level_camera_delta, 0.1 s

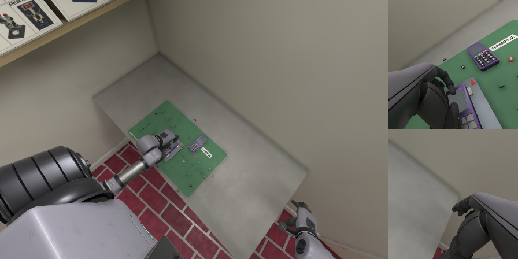R 415 758 -90, 0 100 0, 70 0 71, 96, tips 15 -12 123, 26 105 124, 5 106 125, -16 106 122, -40 102 103. L -131 854 264, 4 100 -3, -62 0 -79, 6, tips 16 -31 108, 22 -62 110, 5 -43 74, -11 -40 66, -27 -38 60. Base. Head 45 68. Camera 889, 0 92 38, 100 0 0

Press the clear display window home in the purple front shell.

R500500500t500500500i500500500m500500500r500500500 L500504500500500500499t500500500i500500500m500500500r500500499l500500500 B500500500
